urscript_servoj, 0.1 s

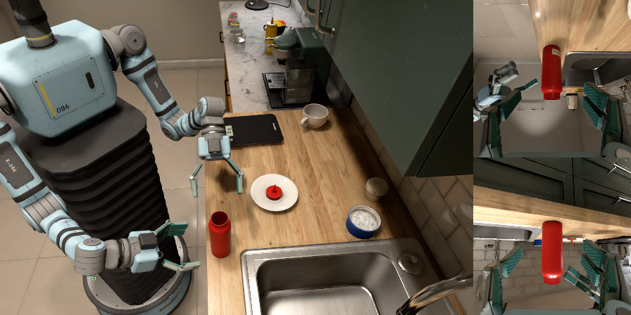R joints 23 0 86 56 -77 -61, 506 -27 990, 39 81 -44, -90 44 0, 100. L joints 21 6 117 40 -91 -25, 487 104 1063, 59 -57 -58, 69 72 0, 104. Torso joints 429. Camera 870 -276 1730, -46 54 -71, 76 65 0
servoj([0.4026, 0.0042, 1.5040, 0.9845, -1.3399, -1.0579]) # right
rq_move(43) # right
servoj([0.3719, 0.1085, 2.0451, 0.6988, -1.5815, -0.4399]) # left
rq_move(34) # left
set_torso([0.429])

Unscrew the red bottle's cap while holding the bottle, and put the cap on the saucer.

servoj([0.4040, 0.0064, 1.5002, 0.9878, -1.3387, -1.0594]) # right
servoj([0.3822, 0.0430, 1.9719, 0.6389, -1.5505, -0.5013]) # left
rq_move(68) # left
